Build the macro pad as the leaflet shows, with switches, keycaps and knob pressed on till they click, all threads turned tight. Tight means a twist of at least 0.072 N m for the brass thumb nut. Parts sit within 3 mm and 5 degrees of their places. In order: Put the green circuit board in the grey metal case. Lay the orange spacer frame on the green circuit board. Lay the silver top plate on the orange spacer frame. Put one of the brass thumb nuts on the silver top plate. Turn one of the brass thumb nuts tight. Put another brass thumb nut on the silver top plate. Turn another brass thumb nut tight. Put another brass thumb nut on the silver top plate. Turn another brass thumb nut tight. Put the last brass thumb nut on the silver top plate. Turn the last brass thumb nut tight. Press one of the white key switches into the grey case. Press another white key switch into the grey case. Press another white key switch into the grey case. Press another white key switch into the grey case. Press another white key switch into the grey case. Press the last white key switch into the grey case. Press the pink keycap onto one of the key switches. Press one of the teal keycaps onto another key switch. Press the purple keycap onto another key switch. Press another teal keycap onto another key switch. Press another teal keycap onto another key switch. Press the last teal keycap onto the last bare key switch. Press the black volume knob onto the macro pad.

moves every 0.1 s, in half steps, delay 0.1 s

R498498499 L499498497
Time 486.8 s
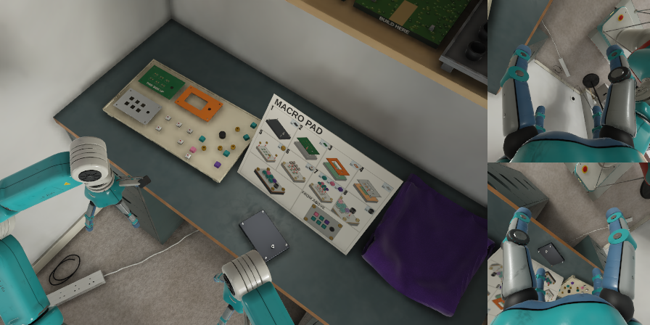C561 R507745299499600500423500564126t500427623i572500623m500572623r428500623e536706234 L433736351501600500577499436126t500573623i573500623m500427623r427500623e372717331

B504500499
B515500497
R502498501 L501498503 B528500493
B540499489
B551499486
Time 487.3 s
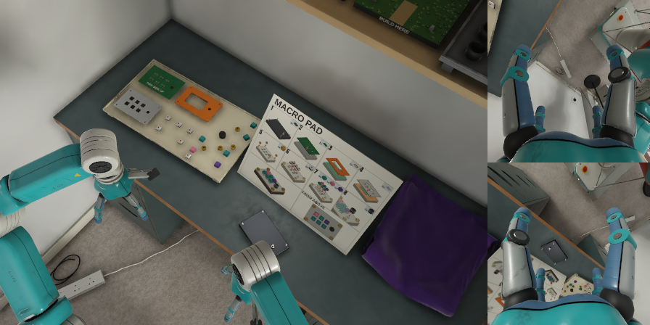C561 R513745305499600500424500565126t500427623i572500623m500572623r428500623e540706239 L439736357501600500576499435126t500573623i573500623m500427623r427500623e376717336

B558498487
B561498488
B559498490
B555497493
B547497496
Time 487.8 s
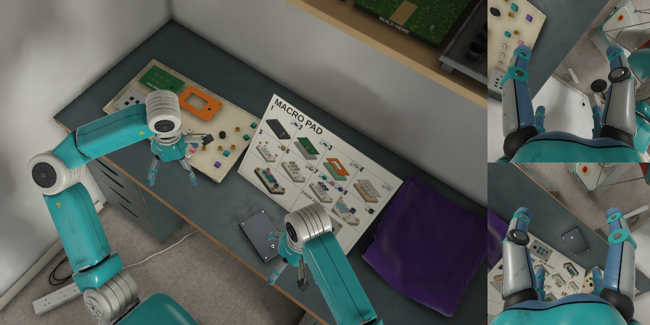C561 R538745324499600500428500569126t500427623i572500623m500572623r428500623e561706256 L468736381501600500572499431126t500573623i573500623m500427623r427500623e403717363

B535497501
B522496507
B509496510
B502496505
B500497492
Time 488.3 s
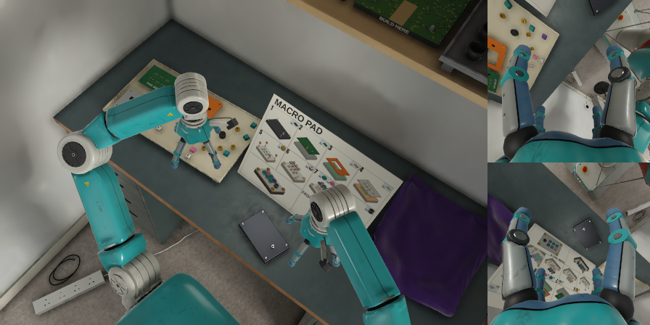C561 R548745332499600500429500570126t500427623i572500623m500572623r428500623e572706265 L478736390501600500571499430126t500573623i573500623m500427623r427500623e416717376

B500497480
B500497469
R499496496 L501496498 B501496462
B501494458
B501493453
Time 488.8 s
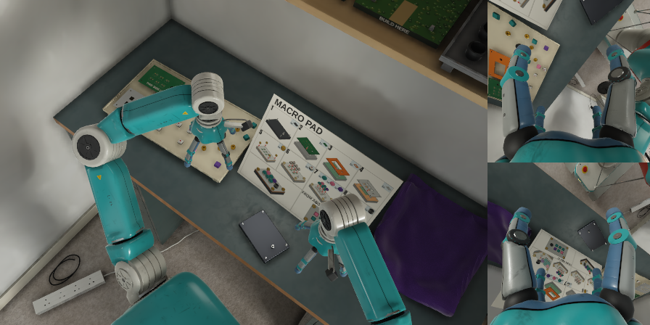C561 R554745326499600500435500576126t500427623i572500623m500572623r428500623e572706259 L490735390501600500565499424126t500573623i573500623m500427623r427500623e425717381

B502492448
B503490444
L503498499 B503488440
B504486436
B505484431
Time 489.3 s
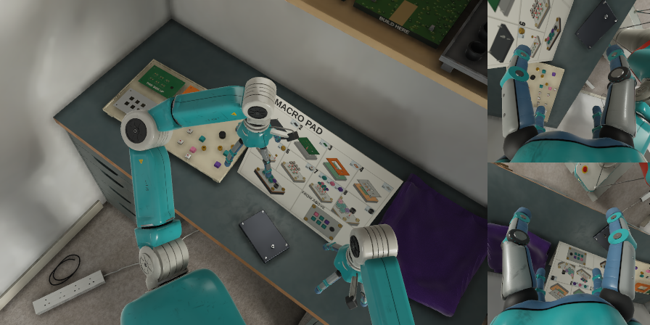C561 R567745311499600500453500588126t500427623i572500623m500572623r428500623e570706242 L517736387501600500547499412126t500573623i573500623m500427623r427500623e450717391

R503498499 B506481429
R503498499 B506479429
B506476430
B506474430
L501498498 B506471428
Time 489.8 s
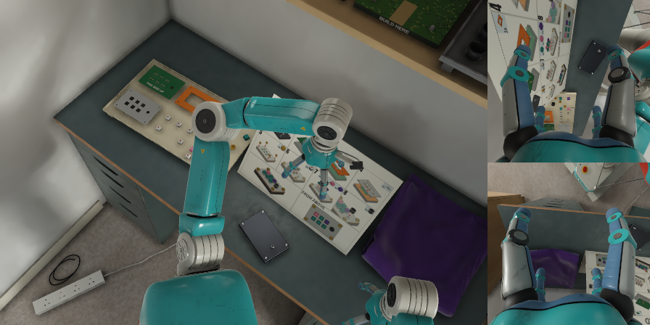C561 R580745286499600500481500598126t500427623i572500623m500572623r428500623e563706220 L555736373501600499519499402126t500573623i573500623m500427623r427500623e491717397

R501498498 B506469430
B506466434
B506463438
B505460441
B504458442
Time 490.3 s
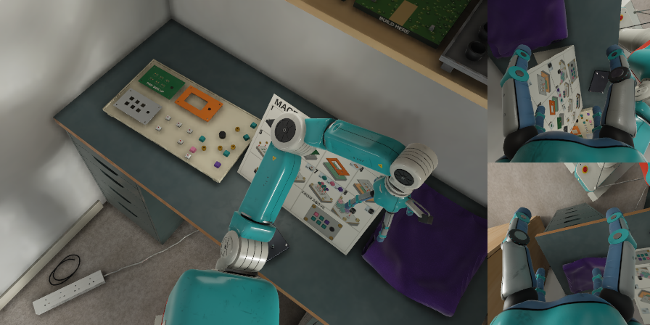C561 R587745255499600500513500599126t500427623i572500623m500572623r428500623e549706198 L591736346500600499486499401126t500573623i573500623m500427623r427500623e538717389

B504455445
B504452448
B503449450
B503447454
L498498499 B502444460
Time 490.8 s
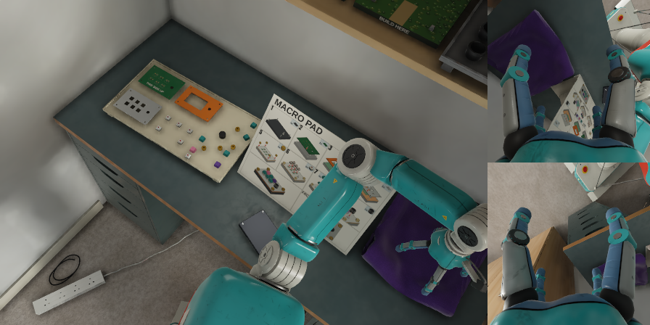C561 R585745229499600500540500592126t500427623i572500623m500572623r428500623e533706184 L615736314500600499460499409126t500573623i573500623m500427623r427500623e576717370

B501442465
B501440471
B500438477
B499436482
B499434489
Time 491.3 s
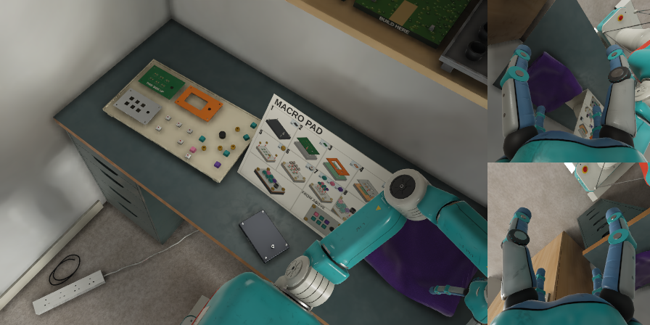C561 R581745210499600501557500582126t500427623i572500623m500572623r428500623e520706177 L626736289500600499443499418126t500573623i573500623m500427623r427500623e600717350

L497496503 B498433496
B497431503
B496431500
B494434481
B490434482
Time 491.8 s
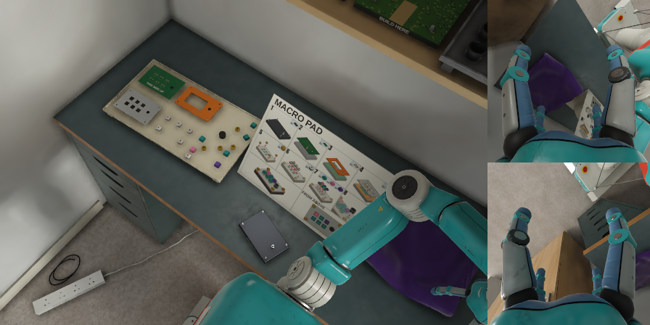C561 R582745211500600500557500582126t500427623i572500623m500572623r428500623e520706176 L626735290500600499443499418126t500573623i573500623m500427623r427500623e602717349

B480435496
L495496509 B468435511
R491494508 B457436522
R497498503 B448438533
L499498502 B440441542
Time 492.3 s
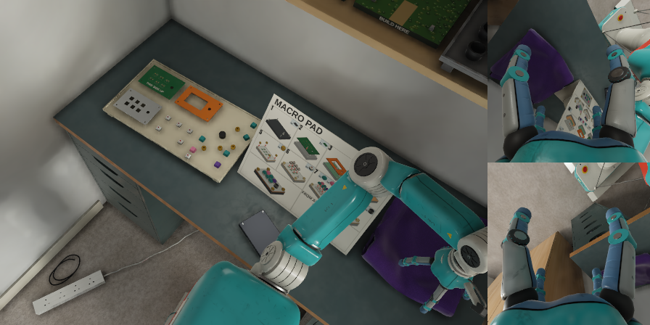C561 R573745228499600501547500588126t500427623i572500623m500572623r428500623e517706184 L609736311500600499453499412126t500573623i573500623m500427623r427500623e582717364

R499496502 L497496503 B434444547
B432448548
R500498500 L500498500 B432451549
B435455546
B442459538
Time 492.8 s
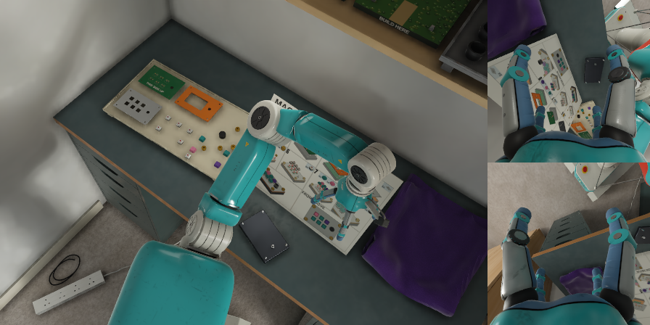C561 R549745263499600500523500597126t500427623i572500623m500572623r428500623e506706206 L563736353500600499477499403126t500573623i573500623m500427623r427500623e525717396

B452463529
B463465518
B475466505
L503498497
R505500497
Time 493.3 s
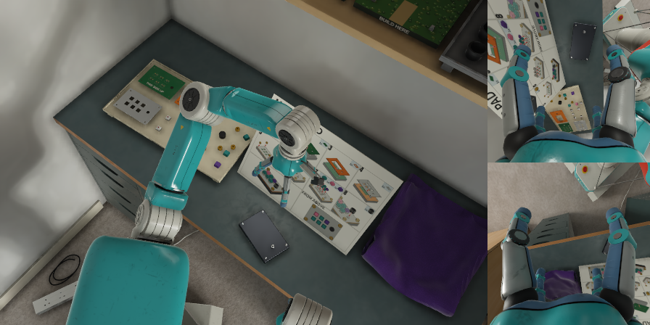C561 R532745280500600500510500599126t500427623i572500623m500572623r428500623e496706219 L533735370501600499490499401126t500573623i573500623m500427623r427500623e484717410

hold
hold
hold
hold
hold
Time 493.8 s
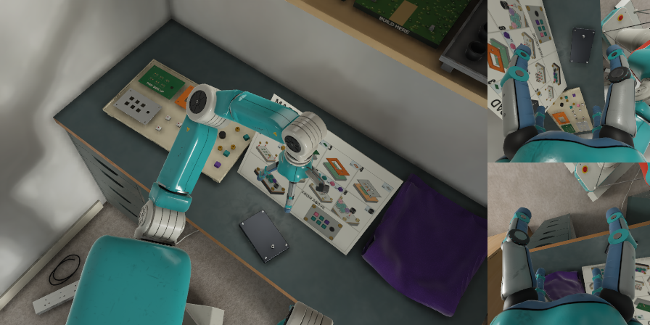C561 R532745276499600500513500599126t500427623i572500623m500572623r428500623e493706217 L536736366500600499487499401126t500573623i573500623m500427623r427500623e488717408

hold
hold
hold
B500500500
Li505500498r495500498
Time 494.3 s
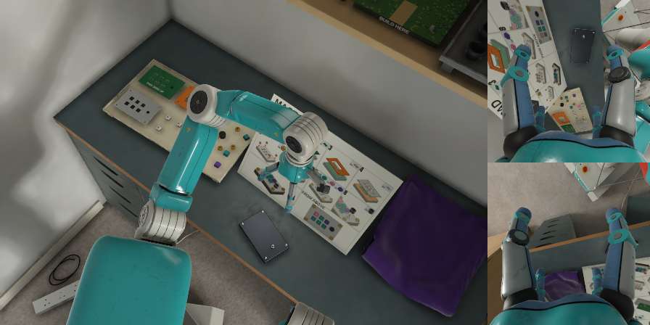C561 R532745276499600500513500599126t500427623i572500623m500572623r428500623e493706217 L537736366500600499486499401126t500573623i573500623m500427623r427500623e488717408

Li512500494r488500494
L496496499i516500491r484500491
R496496501
L500498500i511500492r489500492
Li510500492r490500492
